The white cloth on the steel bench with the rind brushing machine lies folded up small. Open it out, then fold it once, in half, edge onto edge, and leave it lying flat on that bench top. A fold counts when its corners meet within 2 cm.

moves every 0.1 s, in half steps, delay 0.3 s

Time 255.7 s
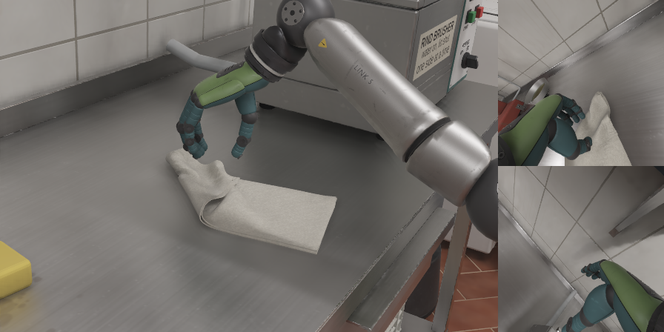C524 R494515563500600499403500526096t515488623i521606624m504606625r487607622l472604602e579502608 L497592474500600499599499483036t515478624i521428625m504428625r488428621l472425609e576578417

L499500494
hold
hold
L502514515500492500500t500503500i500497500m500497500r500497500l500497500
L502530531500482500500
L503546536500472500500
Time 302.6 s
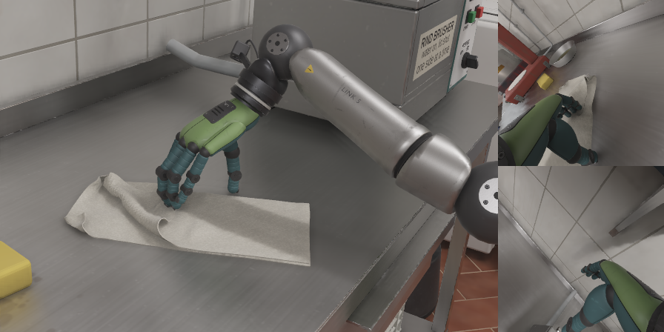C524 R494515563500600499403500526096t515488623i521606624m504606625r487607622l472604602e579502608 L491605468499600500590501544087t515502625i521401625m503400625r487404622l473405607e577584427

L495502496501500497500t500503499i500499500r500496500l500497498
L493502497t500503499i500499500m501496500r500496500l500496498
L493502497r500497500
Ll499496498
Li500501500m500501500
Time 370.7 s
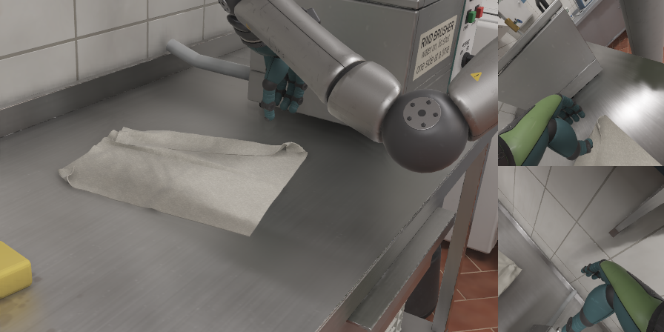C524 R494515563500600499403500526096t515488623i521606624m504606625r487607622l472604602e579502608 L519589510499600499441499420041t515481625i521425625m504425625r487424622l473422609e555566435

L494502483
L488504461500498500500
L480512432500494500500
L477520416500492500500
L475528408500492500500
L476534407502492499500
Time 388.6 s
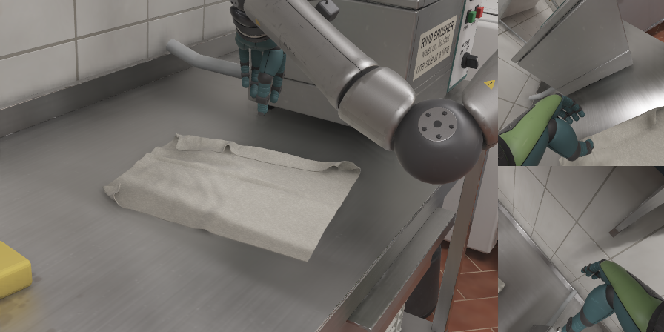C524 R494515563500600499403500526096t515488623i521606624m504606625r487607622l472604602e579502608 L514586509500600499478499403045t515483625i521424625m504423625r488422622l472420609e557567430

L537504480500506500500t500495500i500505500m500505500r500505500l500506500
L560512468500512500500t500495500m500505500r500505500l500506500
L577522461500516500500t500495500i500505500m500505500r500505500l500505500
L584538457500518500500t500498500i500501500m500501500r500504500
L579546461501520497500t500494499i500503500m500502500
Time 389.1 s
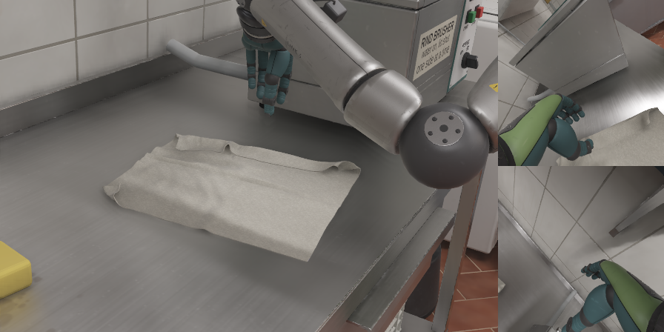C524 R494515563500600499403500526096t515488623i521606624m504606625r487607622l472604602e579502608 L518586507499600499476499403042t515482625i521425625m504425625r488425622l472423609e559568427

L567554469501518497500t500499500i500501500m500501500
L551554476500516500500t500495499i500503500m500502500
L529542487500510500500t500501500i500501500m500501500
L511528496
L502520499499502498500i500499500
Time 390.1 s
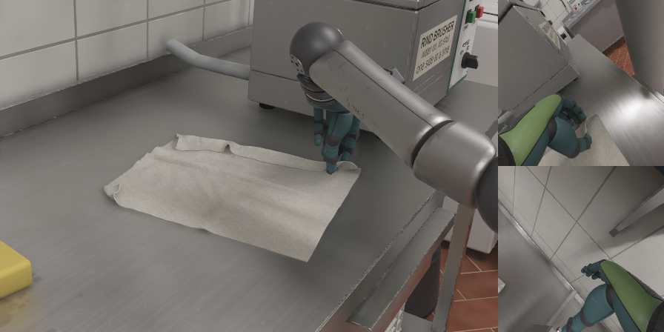C524 R494515563500600499403500526096t515488623i521606624m504606625r487607622l472604602e579502608 L542604495500600499455499411030t515476624i521431625m504431625r488430622l472428609e576573410

Lt500496500i500505500m500505500r500506500l500505500
Lt500496500i500505500m500505500l500505500
Lt500496500i500505500m500505500r500506500l500505500
Lt500496500i500505500m500505500r500506500l500505500
Li500505500m500505500r500506500l501505500
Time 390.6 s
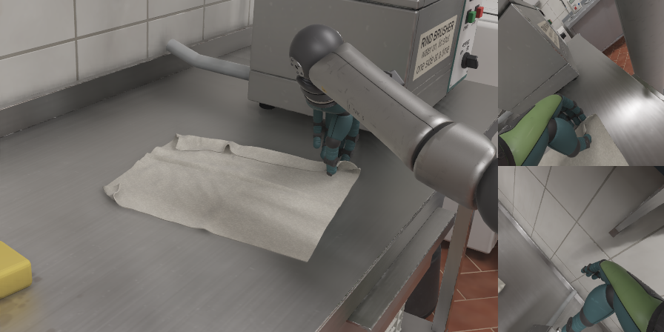C524 R494515563500600499403500526096t515488623i521606624m504606625r487607622l472604602e579502608 L542605495500600499455499411024t515473624i521434625m504435625r488435622l472432609e576573410

Lt500496500i500505500m500505500r500506500l501505500
Lt500496500i500505500m500505500r500506500l500505500
Lt499496500i500505500m500505500r500506500l500505500
Lt499496500i500506500m500506500r500506500l500505500
Lt500496500i500506500m500506500r500506499l500505500
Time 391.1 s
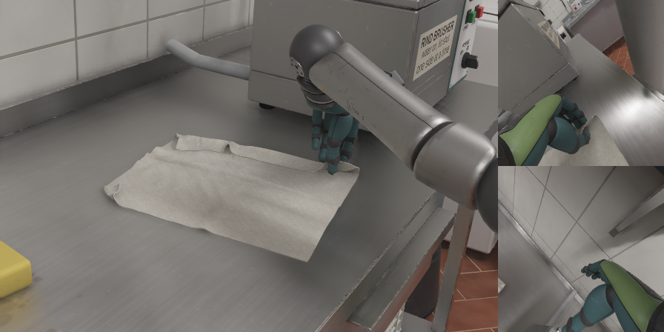C524 R494515563500600499403500526096t515488623i521606624m504606625r487607622l472604602e579502608 L542605495500600499455499411011t516468624i521442626m504442626r488444622l473440609e576573410

Lt500496500i500506499m500506499l500505500
Lt500495500i500506498m500506499l500505500
Lt500493499r500501500l500504500
Lt500495499i499502499m500502499
Lt501490497i499505498m500503498
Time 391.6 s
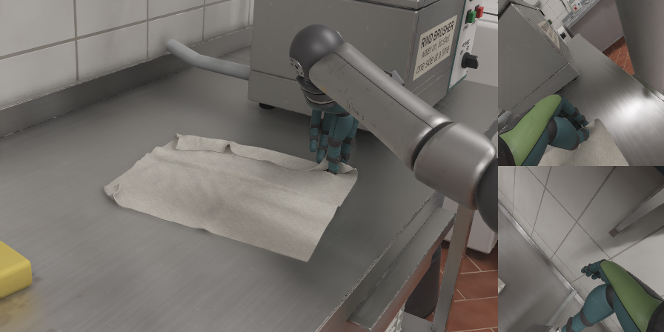C524 R494515563500600499403500526096t515488623i521606624m504606625r487607622l472604602e579502608 L542605495500600499455499411000t515464625i521449626m504450626r487452621l472448609e576573410

Lt501486495i499508497m500505497
Lt502485495i499509497
hold
Lm501505498
hold
hold
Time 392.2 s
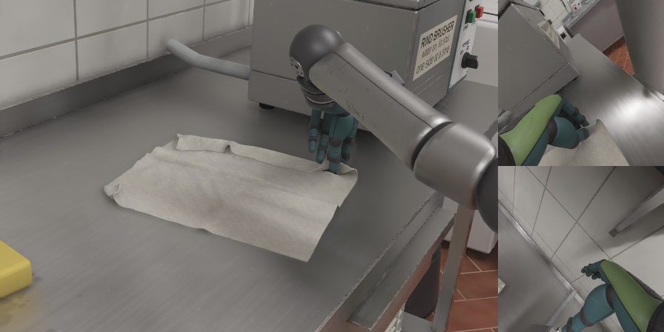C524 R494515563500600499403500526096t515488623i521606624m504606625r487607622l472604602e579502608 L542605495500600499455499411000t515463625i521449626m503451626r487453621l472451609e576573410

L501498502
L503490505
L503480510
L503476510
L505478509
L503488505
hold
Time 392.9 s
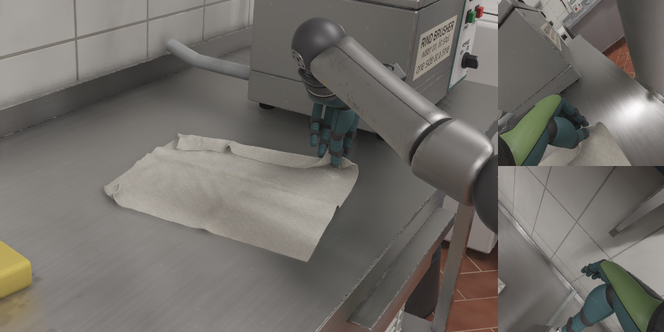C524 R494515563500600499403500526096t515488623i521606624m504606625r487607622l472604602e579502608 L543602497500600499455499411000t515463625i521449626m503452626r487453621l472451609e575573411

hold
hold
L498486504
L495472508498500501500
L492456510497500502500
L491448512495500503500
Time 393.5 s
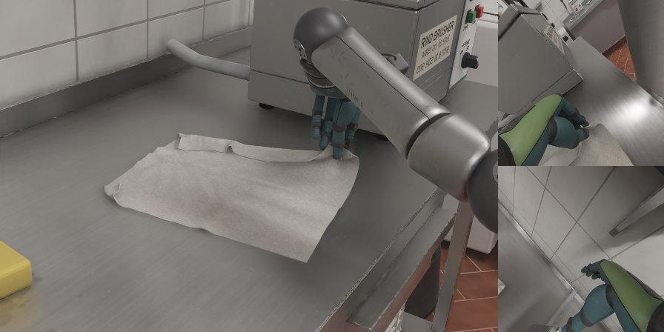C524 R494515563500600499403500526096t515488623i521606624m504606625r487607622l472604602e579502608 L543600497500600499455499411000t515463625i521449626m503452626r487453621l472451609e574573412

L489444513495500503500
L489446513495500503500
L491454508
L494468506496500500500
L498482504
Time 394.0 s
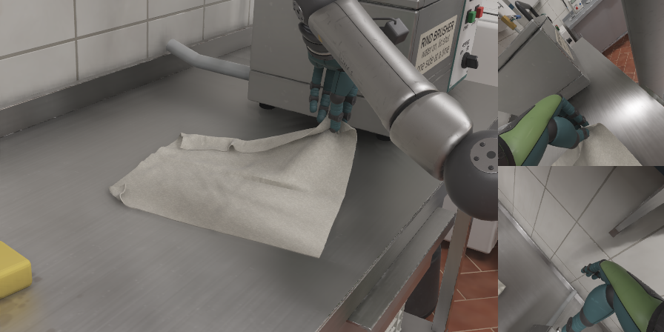C524 R494515563500600500403500526096t515488623i521606624m504606625r487607622l472604602e579502608 L541588500498600496455496411000t515463625i521449626m503452626r487453621l472451609e567570416

hold
L500500500
hold
L501502502
L511512507
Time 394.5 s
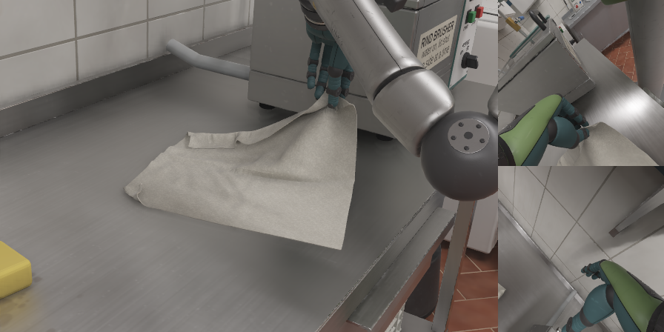C524 R494515563500600499403500526096t515488623i521606624m504606625r487607622l472604602e579502608 L540581501497600493455492411000t515463625i521449626m503452626r487453621l472451609e562567419

L524524516
L537538522498500501500
L544548527
L544552527499500503500
L543554525498500501500
L538550521498500501500
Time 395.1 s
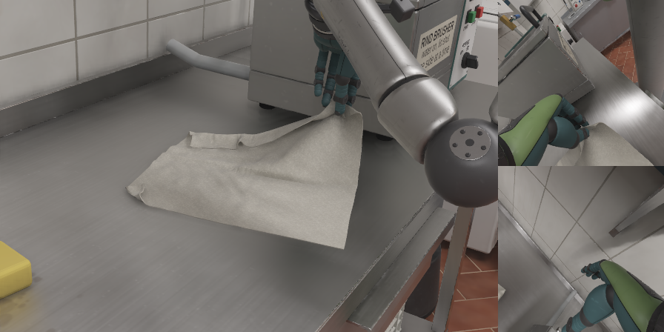C524 R494515563500600499403500526096t515488623i521606624m504606625r487607622l472604602e579502608 L544586504497600492455492411000t515463625i521449626m503452626r487453621l472451609e565570420

L531544516498500501500
L522536513
L516528511
L508516505498500501500
hold
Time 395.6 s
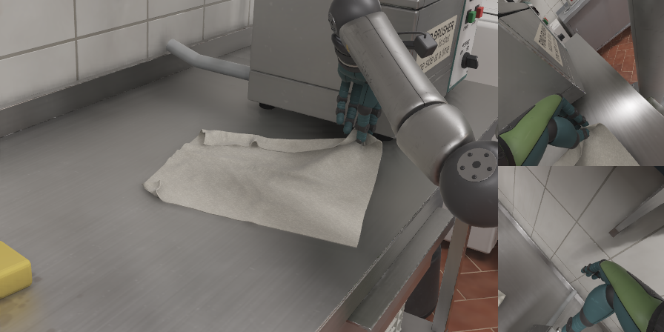C524 R494515563500600499403500526096t515488623i521606624m504606625r487607622l472604602e579502608 L555599510496599491456490411000t515463625i521449626m503452626r487453621l472451609e570576422

L500500500
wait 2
L500498500t501492497i499502499m501498499r499495501l499495501
L500496500t500504499i500490501m500488500r500489501l499488501
Lt500512499i500484500m500485500r499480500l500482500
L500496500t500514500i500483500m500483500r500485500l501484499
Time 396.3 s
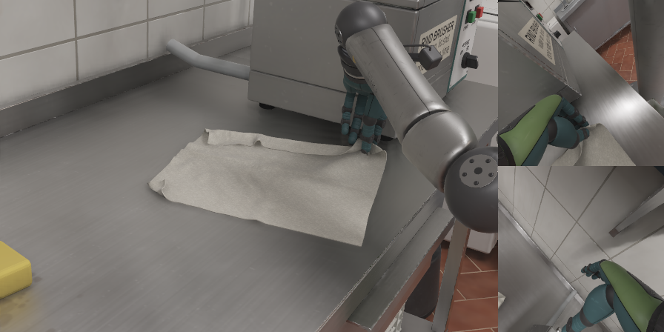C524 R494515563500600499403500526096t515488623i521606624m504606625r487607622l472604602e579502608 L557603512495599490456489411000t515463625i521449626m503452626r487453621l472451609e572578422

L500496500i500490499r501491499l501491499
L500494500t500504500r501496500l501495500
L500484500502500499500t500501500
L500470500502498499500r500498500
L496462498503494498500
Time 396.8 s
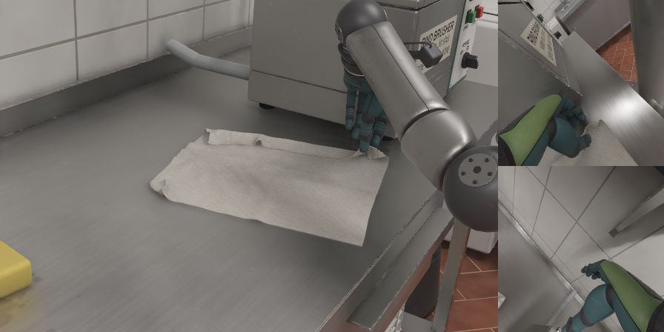C524 R494515563500600499403500526096t515488623i521606624m504606625r487607622l472604602e579502608 L557602512495599490456489411028t515475624i521432626m504432625r487433622l472431609e571577422

L489460497504492500500
L464464494504492500500
L438472491505490497500
L418480489505490497500
L408486488506490499500
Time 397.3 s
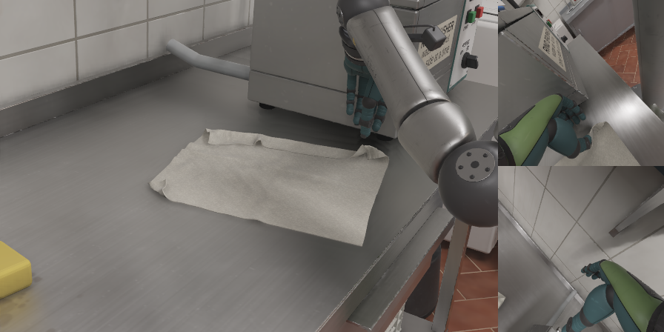C524 R494515563500600499403500526096t515488623i521606624m504606625r487607622l472604602e579502608 L556594512496600492459491409030t515476624i521431625m504431625r488431622l473429610e569576422

L405494490506490499500
L406498491505490497500
L411500495504490500500
L417500499504490500500
L437502501504492500500
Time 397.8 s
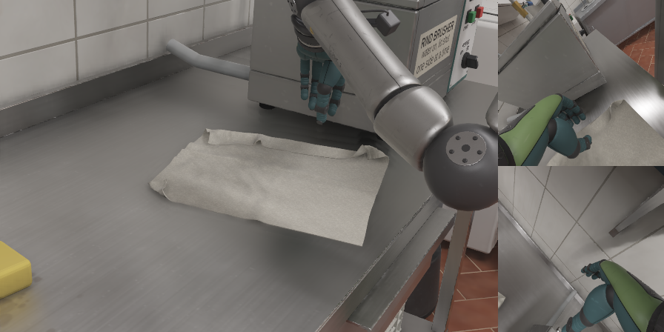C524 R494515563500600500403500526096t515488623i521606624m504606625r487607622l472604602e579502608 L535589509499600497467497406030t515476624i521431625m504431625r488430622l473429610e564571423

L459500501503494501500
L479500501
hold
L500500500500500500500
hold
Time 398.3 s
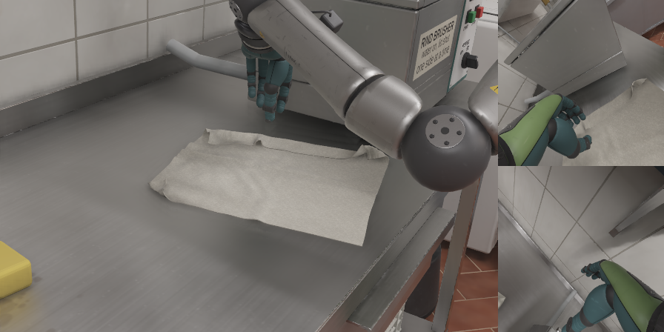C524 R494515563500600500403500526096t515488623i521606624m504606625r487607622l472604602e579502608 L516589509501600501474501403030t515476624i521431625m504431625r488430622l473429610e559568428

L503502498t500503500i500496500m500497500r500497500l500496500
L519508496t500506500i500494500m500494500r500494500l500494500
L535516493500502500500t500505500m500495500
L555530490
L563546488502504499500
L549552489
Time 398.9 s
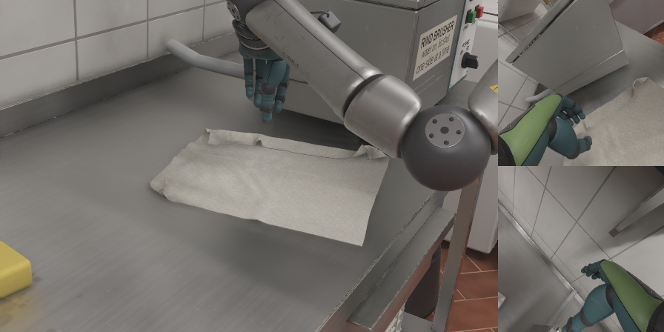C524 R494515563500600499403500526096t515488623i521606624m504606625r487607622l472604602e579502608 L517590508500600501475501403036t515478624i521428625m504428625r488427622l473425610e560569427

L529548494502504499500
L511536498
L504526500
L500520500
L500518500
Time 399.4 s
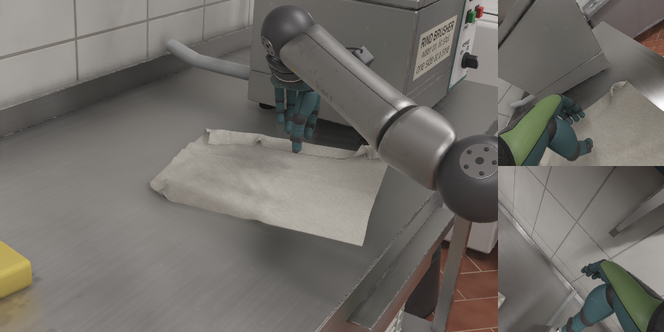C524 R494515563500600499403500526096t515488623i521606624m504606625r487607622l472604602e579502608 L529601506501600502472502404041t515481624i521425625m504425625r488425622l473423610e569574420

hold
L500504500t500503500i500497500m500497500r500498500l500497500
L499504503
L501504506t500504501r500498500
L503504505t500506501i500497500m500497500r500496500l500497500
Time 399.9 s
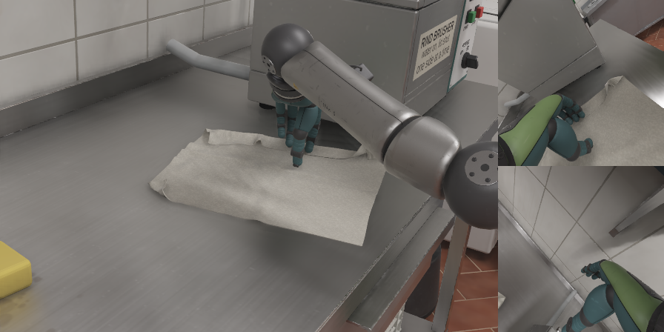C524 R494515563500600499403500526096t515488623i521606624m504606625r487607622l472604602e579502608 L529606506501600502471503404041t515481624i521425625m504425625r488425622l473423610e570575420

L503504505r500497500
L501504506500500500500t500508500i500495500m500495500r500495500l500496500
L501504506t500506500i500498500m500498500r500498500l500498500
L501504506t500509500i500495500m500495500r500495500l500496500
L502504503i500498500m500498500r500498500
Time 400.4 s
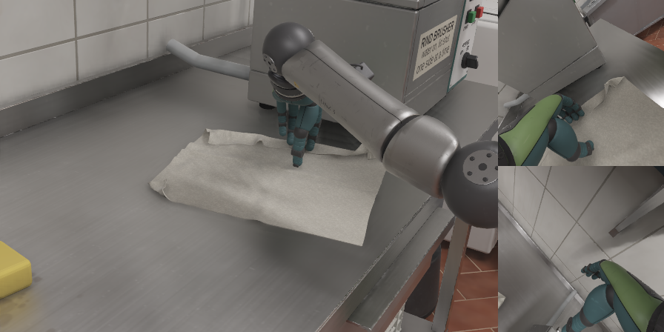C524 R494515563500600499403500526096t515488623i521606624m504606625r487607622l472604602e579502608 L530606507501600502471502404050t515486625i521421625m504421625r488420622l472418610e570575421

L502504503t500510499i500494500m500494500r500495500l500496499
L501504506t500507499i500496500m500496500l500497499
L501504506t501508499i500494500m500494500r500494500l501497499
L501502506t501506500m500495500
L503502505t500507500i500495500m500493500r500495500l500497499
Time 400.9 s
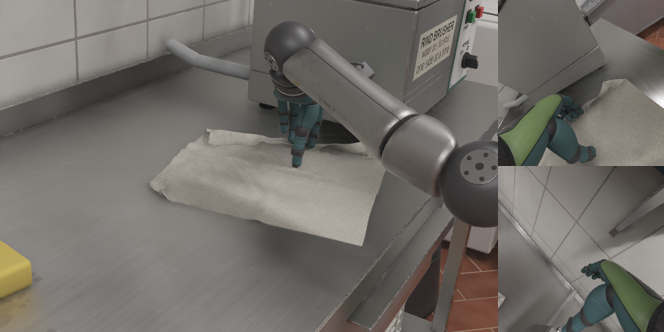C524 R494515563500600499403500526096t515488623i521606624m504606625r487607622l472604602e579502608 L530606509500600502472502404065t515495624i521415625m504415625r487415622l472413609e570576422

L503502505m500494500l500497499
L503502505t500505499i500495500m501492500r500495500l500496499
L501502506t501504499i500496500r500495500l500496499
L501502506t501504500i500496500m500497500r500495500l499495498
Lt501504500i500496500r500496500l499496498
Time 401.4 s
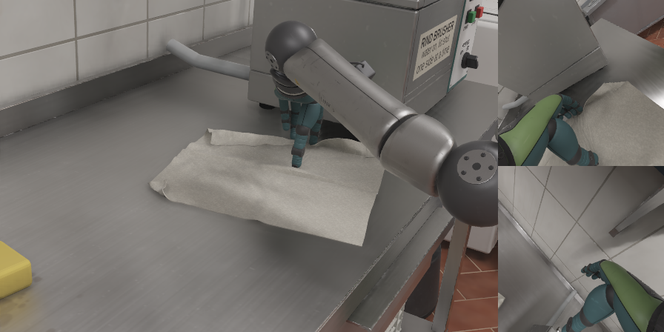C524 R494515563500600499403500526096t515488623i521606624m504606625r487607622l472604602e579502608 L531606510501600502472502404083t515505624i521408625m504407625r487408622l473408608e570576423

L503502505t500504500i500496500m500498500r500496500l500495498
L501502506i500497500m500497500r500497500
L501502506t501502499i500496500m500496500r500496500l500496498
L501500506t501503499i500495499m500495500r500495500l500496498
L501500506t500502499m500496500
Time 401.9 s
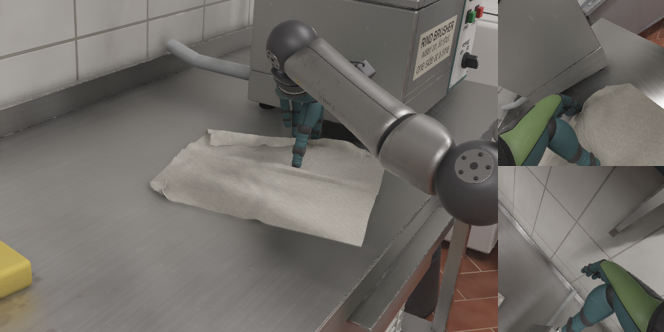C524 R494515563500600499403500526096t515488623i521606624m504606625r487607622l472604602e579502608 L531606512501600502472502404096t515512623i521400625m504401625r487400622l472402606e569576424

L501500506t500499500l500498499
Lt499497501r500499500
hold
Lt500497501
hold
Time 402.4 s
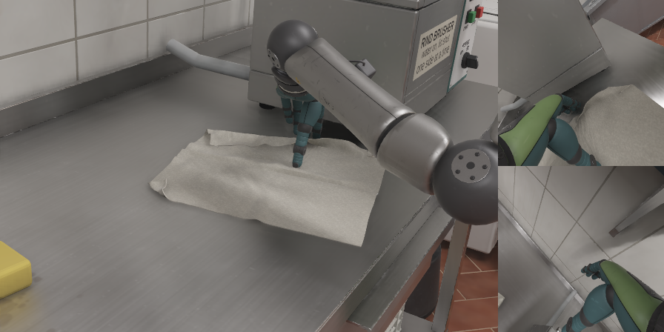C524 R494515563500600499403500526096t515488623i521606624m504606625r487607622l472604602e579502608 L532606513501600502471502404096t516515622i521394624m504395625r487394622l472396603e569577425

L500498500
L500486500
L497472499t500492502i500502501m500503500r500502500l500502501
L481464495500492500500t500487502i500508501m500508500r500508500l500506503
L459460494500484500500t500485501i500511501m500512500r500511500l500508504
L435468490500482500500t500489500i500512500m500512500r500511500
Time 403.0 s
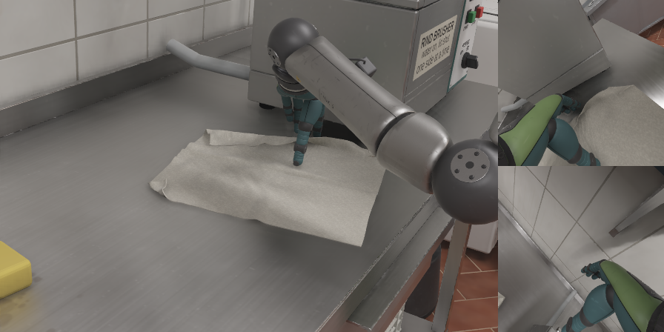C524 R494515563500600499403500526096t515488623i521606624m504606625r487607622l472604602e579502608 L532605513501600502472502404096t515511623i521394624m504395625r487393622l472396603e569577425

L418478489500480500500t500491499i500511500m500512500r500511500l500505503
L410490487500478500500t500489500i500511500m500512500r500511500l500507503
L406500487500476500500t500488500i500512500m500512500r500511500l500510502
L413510487500478500500t500495500i500511500m500511500r500512500l500512501
L421516489501480502500t500498500i500505500m500505500r500505500l500511500
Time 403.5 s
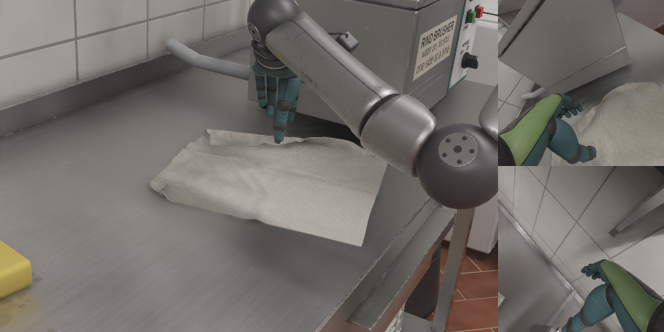C524 R494515563500600499403500526096t515488623i521606624m504606625r487607622l472604602e579502608 L519596511500600502484502401068t515493625i521410625m504410625r487408622l472405607e563572427

L441518491499484503500t500498500i500504500m500503500r500505500l500504500
L460514496498488501500t500501500i500501500m499500500l500503500
L483508499t500497500i500504500m500502500
Lt500499500i500501500m500501500l500501500
L500500500501500502500t500496500i500502500m500501500
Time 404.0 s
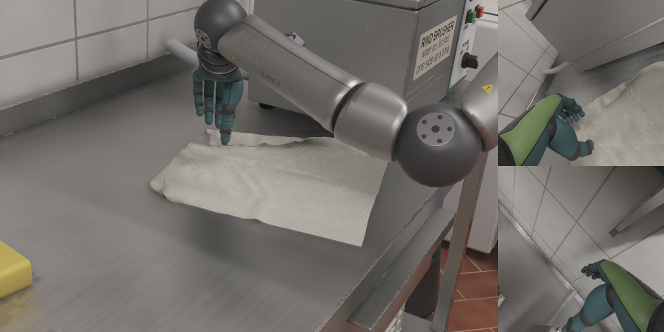C524 R494515563500600500403500526096t515488623i521606624m504606625r487607622l472604602e579502608 L497599508500600502504502400045t515483625i521424626m504424625r487422622l472421609e558569432

Lt500499500i500499500
L502502499
L505510501
L508518502
L508522502
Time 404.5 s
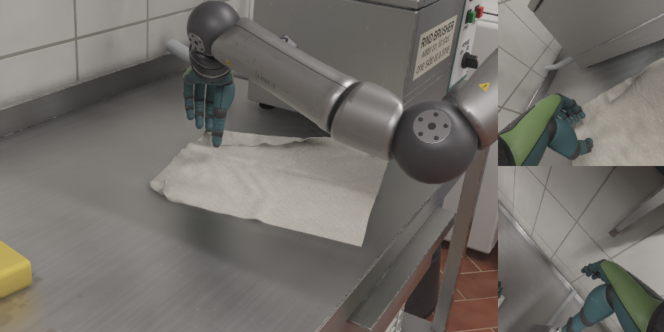C524 R494515563500600499403500526096t515488623i521606624m504606625r487607622l472604602e579502608 L495600508500600502506502400040t516481625i521426626m504425625r487424622l472422609e557569433

L504520500l500501500
L500518500
L500516500
L500512500
L500506500t500503500i500498500m500498500r500498500l500498500
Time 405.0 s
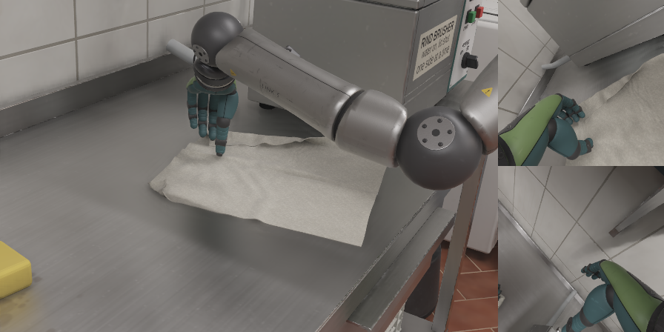C524 R494515563500600499403500526096t515488623i521606624m504606625r487607622l472604602e579502608 L496604508500600502506502400041t515481625i521425626m504425625r487424622l472422609e559571433

L499506503i500497500m500497500l500497500
L500506504t499504500
L500506504t499506500i500496500m500496500r500497500l500496500
L500506504i500498500m500498500r500498500l500498500
L500506504t499508500i500494500m500495500r500495500l500496500
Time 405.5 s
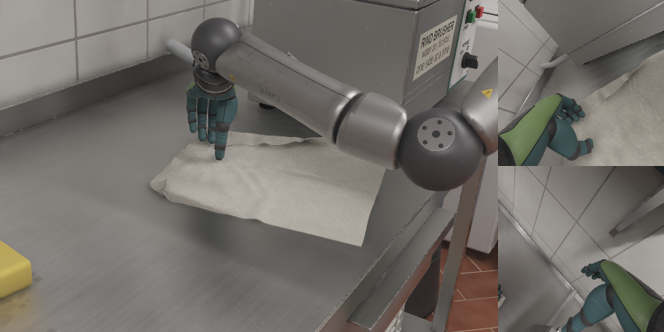C524 R494515563500600499403500526096t515488623i521606624m504606625r487607622l472604602e579502608 L496605509500600502506502400044t516482624i521424626m504424625r487423622l472421609e559571433

L500506504t499506500i500496500m500498500r500498500l500498500
L499506505t499509499i499493499m500495500r500495500l501497500
L499506505t500506500i500498500m500498500r500497500l501498500
L501504506t500509499i500496500m500494500r500494500l501497500
L501504506t500507500r500496500l500496500
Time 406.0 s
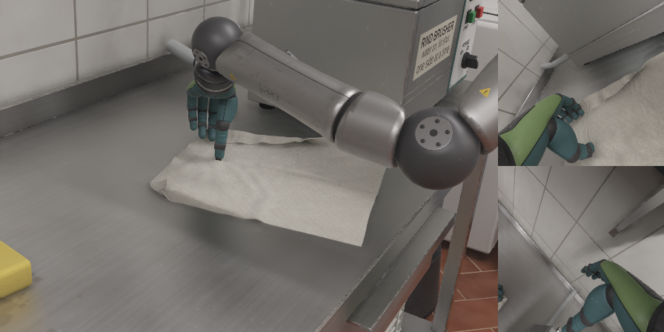C524 R494515563500600499403500526096t515488623i521606624m504606625r487607622l472604602e579502608 L496606510500600502506502400056t515489624i521418626m504419625r487418622l472416609e559571434

L500504504t501509500i500495500m500492500r500495500l500494499
L500504504l500496499
L500504504t501507500i500495500m501492500r500495500l500496498
L501504506i500496500m501493500r500495500l500496498
L500504507t501505499i500495500m501492500r500495500l499495498
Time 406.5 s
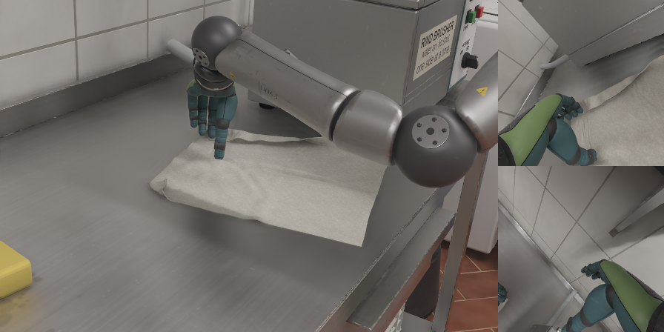C524 R494515563500600499403500526096t515488623i521606624m504606625r487607622l472604602e579502608 L496606512500600502506502400072t514499624i521412625m504412625r487412622l472410609e559571436

Lt501505499i500495500m500493499r500495500l499493497
L500504504t501505500i500496500m500493500
L501502506t500504500i500496500m499494500r500496500l500495498
L500502507t500503500i500496500m499497500r500496500l500495498
L500504507t500504499i500496500m499497500r500495500l499495497
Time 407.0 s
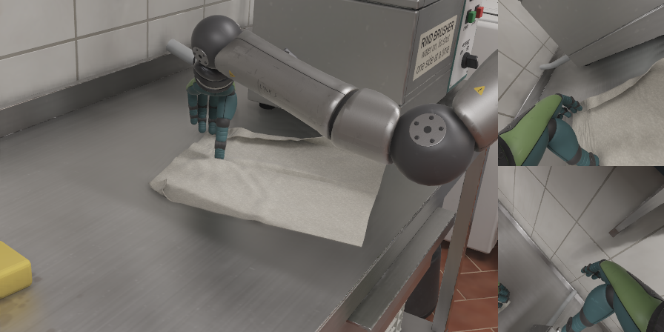C524 R494515563500600499403500526096t515488623i521606624m504606625r487607622l472604602e579502608 L496606513500600502506502400089t515507623i521404626m505401625r487404622l473405607e558571437

Li500497500
L500502504t500502499i500497499m500497500r500496499l499496498
L499502505t500502499i500497499m500496500r500496499l499495497
L500502507
Lt500501500m500498500
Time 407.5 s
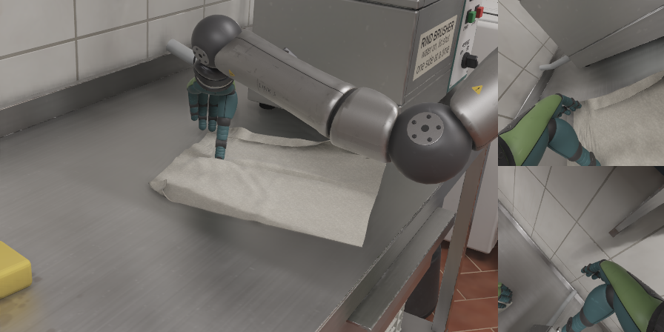C524 R494515563500600499403500526096t515488623i521606624m504606625r487607622l472604602e579502608 L496606515500600502506502400096t515513623i521397625m504395625r487397622l472401605e558571438

Lt500499500
Ll500497498
Lt501498500m501500500
Lm501501500
Lt501498500
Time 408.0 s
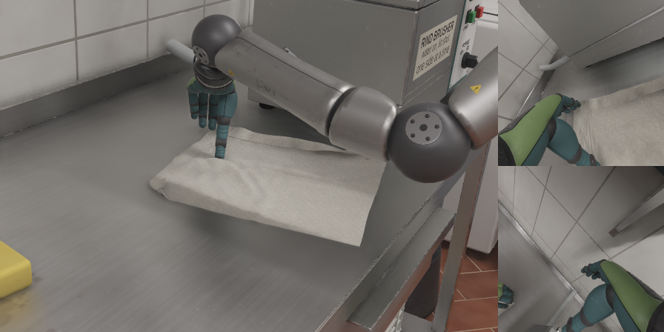C524 R494515563500600499403500526096t515488623i521606624m504606625r487607622l472604602e579502608 L496606516500600502506502400096t515514622i521395624m504392625r487393621l472399604e558571439

Lt500497501m500502500
Lt500496501
Lt500494502
Lt500496501m500502501
hold
hold
hold
Lm499502500
hold
hold
Lm500501500
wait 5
Lm501500500
hold
hold
hold
hold
Lm500500501
hold
hold
hold
hold
Lm499500500
hold
hold
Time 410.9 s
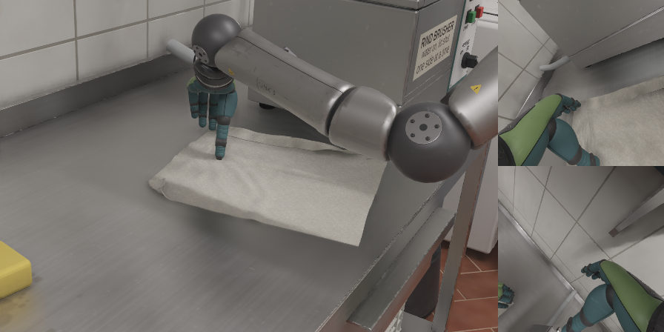C524 R494515563500600499403500526096t515488623i521606624m504606625r487607622l472604602e579502608 L496606516500600502506502400096t515508623i521395624m504394626r487393621l473398604e558571439

hold
hold
Lm500501499
hold
hold
hold
hold
hold
Lm501500501
Lt501499500
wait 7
Lm499500500
Lt500499500
L500502500
L500492500t500499501
L500480500t499496502i500501500m500501500r500502500l500502501
L504474500500508500500t499487502i500506501m500507500r500508500l500506503
L511480498500518500500t499486501i500511501m500512500r500513500l500509504
L526486496500526500500i500508500m500512500r500513500l500511504
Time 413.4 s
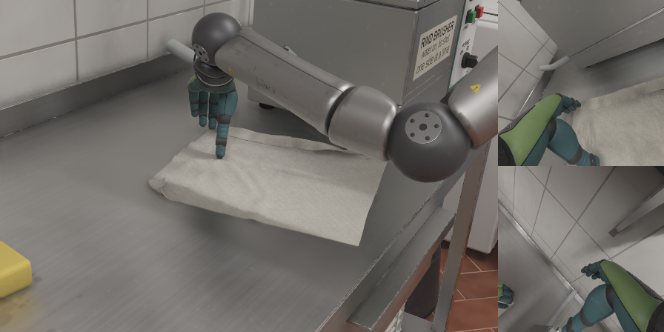C524 R494515563500600499403500526096t515488623i521606624m504606625r487607622l472604602e579502608 L496605516500600502506502400096t516507623i521395624m504394625r487393621l472397603e558571439

L547492493500530500500t500492499i500506498m500512500r500513500l500512502
L565494488500530500500t500491499i500507499m500512500r500513500l499511500
L574496488500528500500t500490500i500510500m500512500r500513500
L564498490499520498500t500496500i500512500m500512500r500506500l499501499
L550500493501514497500t500498500i500511500m500505500r500505500l500501500
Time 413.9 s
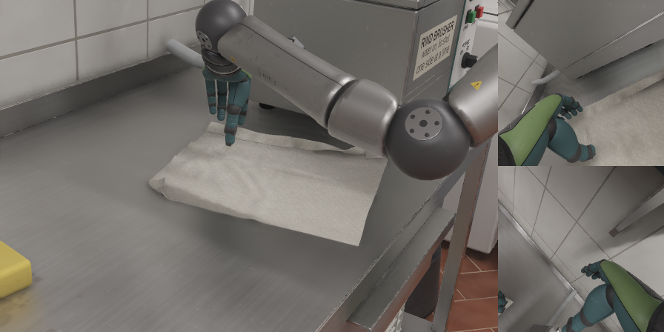C524 R494515563500600499403500526096t515488623i521606624m504606625r487607622l472604602e579502608 L503601515500600502485502401066t515490625i521409625m504411625r487412621l473417610e557570437

L526500496501508497500t500498500i500505500m500505500r500503500
L509500499t501500500i500501500m500501500l500502500
L501500502500500500500t500495499i500502499m500503499
Lt500498500i500502500m500501500
L500500500t500497500i500502500m500501500
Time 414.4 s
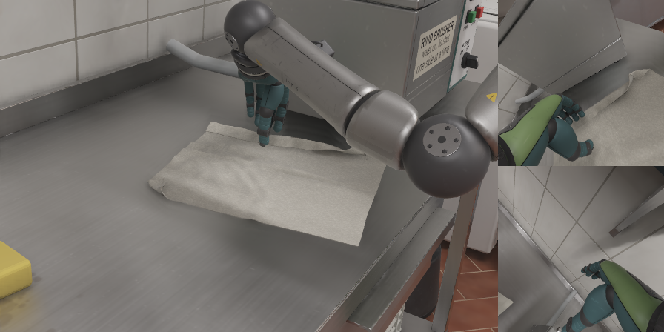C524 R494515563500600499403500526096t515488623i521606624m504606625r487607622l472604602e579502608 L516600513501600502471502404045t515483624i521423626m504424625r487424621l472422609e561572431

L501506497t500501500i500500501m500499500l500499500
L503516493m501500500l501500500
L503520493t500501500
L502518496
L500518500i500501499
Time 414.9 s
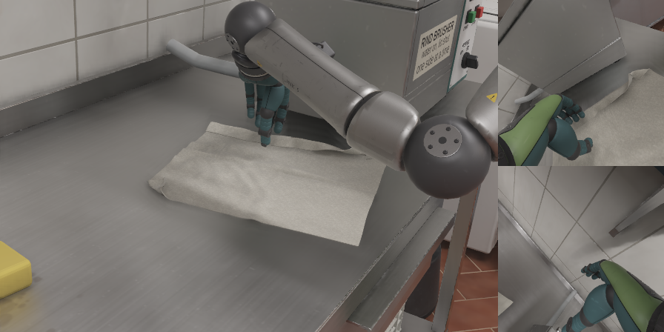C524 R494515563500600499403500526096t515488623i521606624m504606625r487607622l472604602e579502608 L516601513501600502471502404041t515481624i521425626m504425625r487424621l472422609e561572431

L500518500m499500500l499500500
L500512500
Lt500502500i500498500m500498500r500499500l500498500
L501504502t500503500i500497500m500497500r500498500l500497500
L502504503i500498500m500498500r500499500l500498500
